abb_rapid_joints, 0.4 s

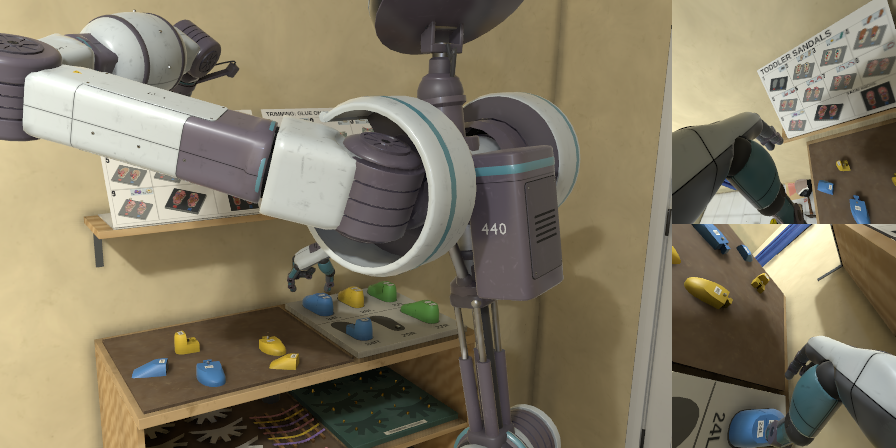R joints 48 65 -53 99 52 -39 -15, 710 -435 106, 32 -32 -89, 72 69 1, 51, tips 21 9 153, 21 107 154, 9 54 93. L joints 119 41 -89 113 74 -86 73, 648 66 522, 0 0 -100, -100 0 0, 119, tips 22 14 152, 30 -130 154, 6 -130 154. Torso joints 558. Camera -485 877 688, 63 -75 -22, -77 -64 0
T_ROB_R: MoveAbsJ [47.6,65.3,-52.7,98.8,52.3,-39.2,-15.4], vmax, fine, tool0;
T_ROB_R: g_MoveTo 51.2;
T_ROB_R: Set_thumb [21.5,8.9,153.1];
T_ROB_R: Set_index [21.4,106.5,154.4];
T_ROB_R: Set_middle [8.8,54.4,92.5];
T_ROB_L: MoveAbsJ [118.5,40.9,-88.5,113.2,73.5,-86.0,72.7], vmax, fine, tool0;
T_ROB_L: g_MoveTo 119.0;
T_ROB_L: Set_thumb [21.5,13.6,151.9];
T_ROB_L: Set_index [29.9,-129.6,153.6];
T_ROB_L: Set_middle [5.8,-130.2,154.5];
Set_torso [558.0];

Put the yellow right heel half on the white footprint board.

T_ROB_R: MoveAbsJ [48.7,49.1,-49.2,100.5,29.4,-62.7,15.4], vmax, fine, tool0;
T_ROB_R: g_MoveTo 51.1;
T_ROB_R: Set_thumb [21.8,8.8,153.0];
T_ROB_R: Set_index [21.4,106.2,154.4];
T_ROB_R: Set_middle [8.8,54.4,92.6];
T_ROB_L: MoveAbsJ [118.4,40.9,-88.6,113.2,73.5,-85.9,72.8], vmax, fine, tool0;
